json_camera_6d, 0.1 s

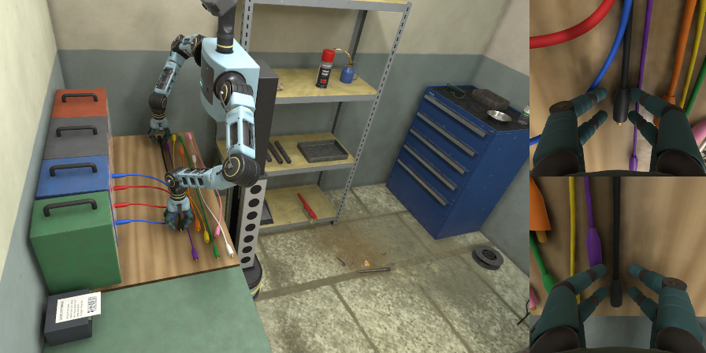R -538 -189 1876, -14 77 63, -93 12 -35, 29, tips 19 -23 131, 19 22 131, -19 23 131, -19 -23 131. L -338 184 1440, -11 82 56, 94 -9 32, 29, tips 18 23 131, 19 -22 131, -19 -23 131, -19 23 131. Base. Camera 1916, 13 -79 -60
{"right": {"position": [-0.538, -0.189, 1.876], "rotation": [0.337, 0.633, -0.697, -0.931, 0.116, -0.345], "gripper": 0.029, "thumb": [0.019, -0.023, 0.131], "index": [0.019, 0.022, 0.131], "middle": [-0.019, 0.023, 0.131], "ring": [-0.019, -0.023, 0.131]}, "left": {"position": [-0.338, 0.184, 1.440], "rotation": [-0.311, -0.562, 0.766, 0.945, -0.093, 0.315], "gripper": 0.029, "thumb": [0.018, 0.023, 0.131], "index": [0.019, -0.022, 0.131], "middle": [-0.019, -0.023, 0.131], "ring": [-0.019, 0.023, 0.131]}, "base": [0.000, 0.000, 0.000]}

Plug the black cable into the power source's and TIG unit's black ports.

{"right": {"position": [-0.539, -0.182, 1.882], "rotation": [0.337, 0.633, -0.697, -0.931, 0.114, -0.346], "gripper": 0.029, "thumb": [0.019, -0.023, 0.131], "index": [0.019, 0.022, 0.131], "middle": [-0.019, 0.023, 0.131], "ring": [-0.019, -0.023, 0.131]}, "left": {"position": [-0.349, 0.179, 1.450], "rotation": [-0.312, -0.562, 0.766, 0.944, -0.092, 0.317], "gripper": 0.029, "thumb": [0.018, 0.023, 0.131], "index": [0.019, -0.022, 0.131], "middle": [-0.019, -0.022, 0.131], "ring": [-0.019, 0.023, 0.131]}, "base": [0.000, 0.000, 0.000]}
